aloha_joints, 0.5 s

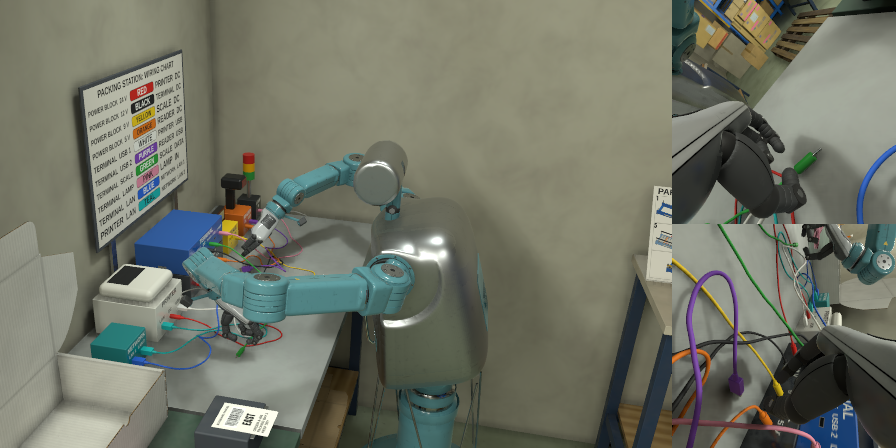R joints 119 55 -100 117 80 -38 -30, 588 -141 74, 60 -3 -80, 6 100 0, 10, tips 15 29 125, 15 65 125, 6 43 74. L joints 120 44 -108 92 -54 107 41, 467 264 26, -1 -7 -100, 100 -9 0, 13, tips 17 -27 107, 18 -67 108, 7 -43 74. Torso joints 142. Base. Camera -3 1637 974, 16 -90 -40, -98 -19 4
[2.096, 0.764, -1.889, 1.597, -0.943, 1.865, 0.715, 0.13, 0.017, -0.027, 0.107, 0.018, -0.067, 0.108, 0.007, -0.043, 0.074, 2.082, 0.953, -1.753, 2.038, 1.392, -0.666, -0.517, 0.10, 0.015, 0.029, 0.125, 0.015, 0.065, 0.125, 0.006, 0.043, 0.074, 0.142, 0.000, 0.000, 0.000]

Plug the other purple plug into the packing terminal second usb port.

[2.100, 0.766, -1.887, 1.600, -0.940, 1.867, 0.717, 0.13, 0.017, -0.027, 0.107, 0.017, -0.067, 0.108, 0.007, -0.043, 0.074, 2.064, 0.962, -1.810, 2.059, 1.313, -0.618, -0.463, 0.10, 0.015, 0.029, 0.125, 0.015, 0.065, 0.125, 0.006, 0.043, 0.074, 0.141, 0.000, 0.000, 0.000]
